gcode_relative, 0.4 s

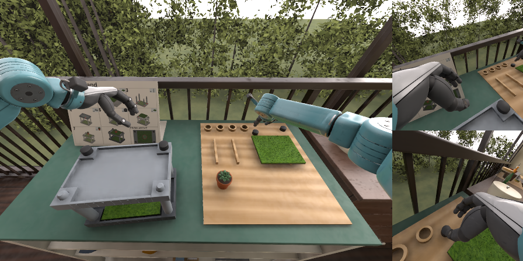R 683 -313 90, 35 13 -93, 34 -94 -1, 44, tips 15 17 124, 24 76 125, 7 76 125. L 501 204 273, 1 -50 -87, -100 -1 0, 44, tips 15 -17 124, 24 -76 125, 6 -76 125. Base. Head 0 44. Camera 140 0 557, 72 0 -69, 0 -100 0

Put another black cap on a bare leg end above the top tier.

T1 G91 G1 X2.0 Y3.0 Z-21.1 A0.0 B0.0 C0.0 S43.8
T2 G91 G1 X0.0 Y0.0 Z0.0 A0.0 B0.0 C0.0 S44.1
M100 (base) 0.3 -0.3 0.0
